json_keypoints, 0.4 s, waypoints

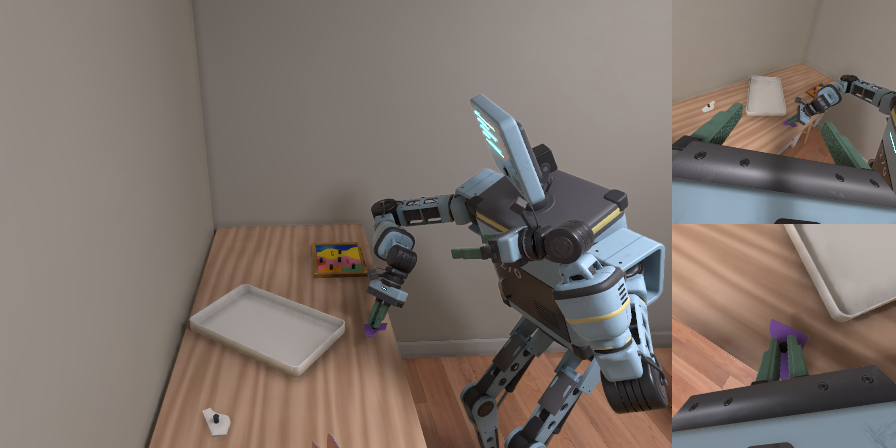R 493 -176 68, 51 18 -84, 34 -94 1, 11. L 456 161 473, 33 -87 -38, -94 -34 -5, 110. Base. Camera 1158 941 980, -39 -82 -41, -90 43 1
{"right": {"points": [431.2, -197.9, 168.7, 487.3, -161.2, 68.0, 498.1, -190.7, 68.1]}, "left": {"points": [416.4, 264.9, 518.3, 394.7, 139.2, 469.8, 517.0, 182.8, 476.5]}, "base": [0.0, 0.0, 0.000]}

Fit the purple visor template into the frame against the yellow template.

{"right": {"points": [402.6, -345.8, 179.5, 461.0, -314.9, 78.8, 467.7, -333.7, 78.9]}, "left": {"points": [415.9, 264.4, 518.7, 394.2, 138.7, 470.2, 516.5, 182.3, 476.9]}}
